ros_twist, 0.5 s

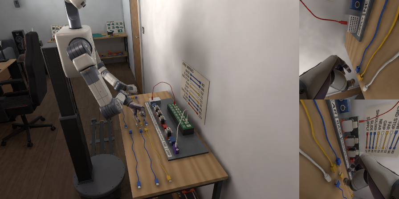R 383 -163 57, 4 -71 -70, 100 3 3, 10, tips 15 29 124, 16 64 126, 6 44 74, -10 40 66, -21 39 59. L 384 258 58, 4 70 -71, -100 2 -3, 11, tips 15 -28 124, 15 -65 126, 7 -43 74, -10 -40 66, -21 -39 59. Base. Camera 211 -1308 850, 18 86 -48, 97 -22 -4

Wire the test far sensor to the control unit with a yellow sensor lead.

right_twist: {linear: {x: 0.000, y: 0.000, z: 0.000}, angular: {x: 0.00, y: 0.00, z: 0.00}}
right_gripper: {position: 0.010}
right_thumb: {thumb_x: 0.000, thumb_y: 0.000, thumb_z: 0.000}
right_index: {index_x: 0.000, index_y: 0.000, index_z: 0.000}
right_middle: {middle_x: 0.000, middle_y: 0.000, middle_z: 0.000}
right_ring: {ring_x: 0.000, ring_y: 0.000, ring_z: 0.000}
right_little: {little_x: 0.000, little_y: 0.000, little_z: 0.000}
left_twist: {linear: {x: 0.000, y: 0.000, z: -0.001}, angular: {x: 0.00, y: 0.00, z: 0.00}}
left_gripper: {position: 0.011}
left_thumb: {thumb_x: 0.000, thumb_y: 0.000, thumb_z: 0.000}
left_index: {index_x: 0.000, index_y: 0.000, index_z: 0.000}
left_middle: {middle_x: 0.000, middle_y: 0.000, middle_z: 0.000}
left_ring: {ring_x: 0.000, ring_y: 0.000, ring_z: 0.000}
left_little: {little_x: 0.000, little_y: 0.000, little_z: 0.000}
cmd_vel: {linear: {x: 0.000, y: 0.037}, angular: {z: 0.000}}
